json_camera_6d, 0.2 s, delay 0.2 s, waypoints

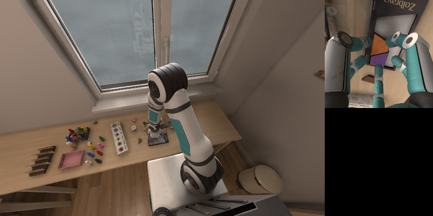R -55 234 905, -1 55 84, -52 71 -47, 50, tips 0 -33 147, 31 -10 147, 19 27 147, -20 27 147, -32 -10 147. Base. Camera 907, 0 -63 -77
{"arm": {"position": [-0.055, 0.234, 0.905], "rotation": [0.855, 0.439, -0.277, -0.519, 0.714, -0.470], "gripper": 0.050, "thumb": [0.000, -0.033, 0.147], "index": [0.031, -0.010, 0.147], "middle": [0.019, 0.027, 0.147], "ring": [-0.020, 0.027, 0.147], "little": [-0.032, -0.010, 0.147]}, "base": [0.000, 0.000, 0.000]}

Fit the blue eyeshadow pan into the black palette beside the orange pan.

{"arm": {"position": [-0.037, 0.233, 0.901], "rotation": [0.722, 0.578, -0.379, -0.691, 0.600, -0.403], "gripper": 0.051, "thumb": [0.000, -0.033, 0.147], "index": [0.031, -0.010, 0.147], "middle": [0.020, 0.027, 0.147], "ring": [-0.020, 0.027, 0.147], "little": [-0.032, -0.010, 0.147]}, "base": [-0.001, 0.000, 0.000]}
